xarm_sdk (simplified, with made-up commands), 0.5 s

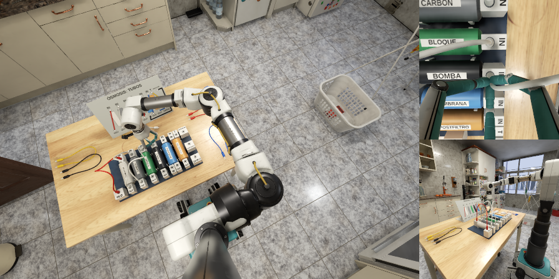R 526 110 108, 0 0 -100, 86 -51 0, 1, tips 0 -4 199, 7 3 200, -6 6 200. Base. Camera 43 -29 1123, 32 -16 -93, -44 -90 0
arm.set_servo_cartesian([525.7, 109.5, 108.0, 180.0, -0.1, 59.2])
arm.set_gripper_position(3)
arm.move_thumb(0.0, -4.5, 198.9)
arm.move_index(6.7, 3.1, 199.8)
arm.move_middle(-6.4, 5.5, 199.6)
base.move(0.0, 0.0, 0.0)

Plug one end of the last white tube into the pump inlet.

arm.set_servo_cartesian([526.2, 107.6, 111.8, 180.0, 0.1, 59.2])
arm.set_gripper_position(203)
arm.move_thumb(0.0, 21.0, 187.8)
arm.move_index(-25.9, -15.0, 182.2)
arm.move_middle(28.2, -16.0, 181.6)
base.move(-0.1, 0.0, 0.0)
